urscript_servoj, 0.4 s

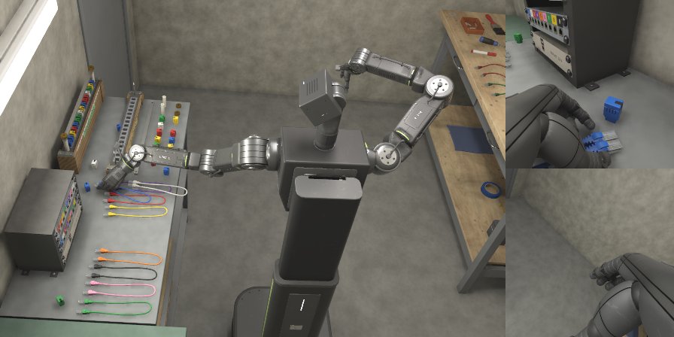R joints 127 44 -112 108 82 -69 65, 545 -159 354, 0 0 -100, 100 0 0, 81, tips 13 -10 103, 18 89 104, 3 90 105, -11 90 102, -24 88 86. L joints 37 21 81 62 -75 -52 111, 260 776 21, 21 61 -76, 95 -32 0, 18, tips 13 -17 104, 13 -60 106, 5 -36 62, -9 -33 55, -18 -33 50. Torso joints 812. Base. Camera -1159 343 1588, 70 -7 -71, -2 -100 8
servoj([2.2097, 0.7741, -1.9609, 1.8863, 1.4364, -1.1989, 1.1394]) # right
rq_move(0) # right
set_thumb([0.013, -0.010, 0.103]) # right
set_index([0.018, 0.089, 0.104]) # right
set_middle([0.003, 0.090, 0.105]) # right
set_ring([-0.011, 0.090, 0.102]) # right
set_little([-0.024, 0.088, 0.086]) # right
servoj([0.6395, 0.3589, 1.4162, 1.0781, -1.3044, -0.9126, 1.9450]) # left
rq_move(197) # left
set_thumb([0.013, -0.017, 0.104]) # left
set_index([0.013, -0.060, 0.106]) # left
set_middle([0.005, -0.036, 0.062]) # left
set_ring([-0.009, -0.033, 0.055]) # left
set_little([-0.018, -0.033, 0.050]) # left
set_torso([0.812])
set_base([0.000, 0.000, 0.0000])

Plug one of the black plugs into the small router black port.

servoj([0.6573, 0.2657, 1.4225, 1.2839, -1.2558, -0.9465, 1.8075]) # left
rq_move(231) # left
set_thumb([0.013, -0.026, 0.103]) # left
set_index([0.013, -0.049, 0.104]) # left
set_middle([0.005, -0.037, 0.062]) # left
set_ring([-0.009, -0.034, 0.054]) # left
set_little([-0.018, -0.033, 0.049]) # left
set_base([0.000, 0.000, -0.0003])
